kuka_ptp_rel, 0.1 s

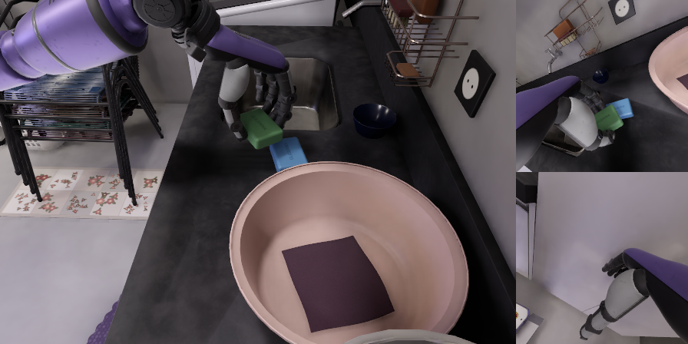R joints -33 20 -5 143 2 -71 20, 391 -354 851, 0 0 -100, 100 0 0, 168, tips 26 -19 216, 37 182 218, 7 183 220, -22 184 213, -49 181 180. L joints 11 51 9 97 35 -78 32, 725 819 1020, 4 -5 -100, -84 -54 -1, 66, tips 27 -36 217, 37 -128 219, 7 -128 219, -22 -127 213, -48 -127 191. Torso joints 629. Camera 767 171 1508, -5 71 -70, 100 6 -1

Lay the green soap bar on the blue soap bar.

L: PTP_REL {A1 1.72, A2 0.31, A3 -1.34, A4 -2.25, A5 2.71, A6 1.53, A7 -4.36}
L: GRIP(50.7)
